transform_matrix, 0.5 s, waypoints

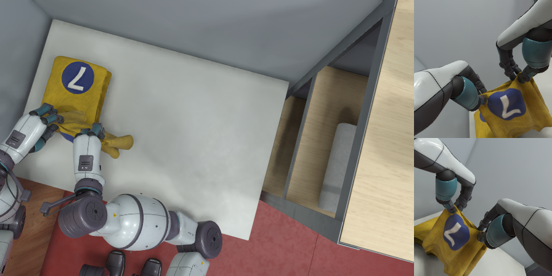R 659 46 1078, 34 10 -94, 92 16 35, 1, tips 25 48 152, 33 70 154, 6 70 153. L 680 163 1079, 35 -13 -93, -91 19 -37, 3, tips 18 -49 152, 28 -71 154, 5 -73 155. Base. Camera 649 -268 2134, 8 1 -100, 21 -98 0
right matrix: -0.190 0.923 0.336 0.659 0.981 0.164 0.104 0.046 0.041 0.349 -0.936 1.078; gripper: 0.001; thumb: 0.025 0.048 0.152; index: 0.033 0.070 0.154; middle: 0.006 0.070 0.153
left matrix: -0.228 -0.910 0.346 0.680 -0.972 0.193 -0.133 0.163 0.054 -0.367 -0.929 1.079; gripper: 0.003; thumb: 0.018 -0.049 0.152; index: 0.028 -0.071 0.154; middle: 0.005 -0.073 0.155
base: 0.000 0.000 0.000

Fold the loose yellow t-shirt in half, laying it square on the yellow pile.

right matrix: -0.245 0.919 0.310 0.650 0.968 0.215 0.129 0.082 0.052 0.332 -0.942 1.078; gripper: 0.000; thumb: 0.025 0.078 0.139; index: 0.029 0.049 0.145; middle: 0.007 0.061 0.149
left matrix: -0.170 -0.929 0.327 0.663 -0.984 0.143 -0.107 0.201 0.053 -0.340 -0.939 1.081; gripper: 0.000; thumb: 0.026 -0.079 0.138; index: 0.029 -0.050 0.145; middle: 0.006 -0.060 0.149
base: 0.000 -0.001 0.000
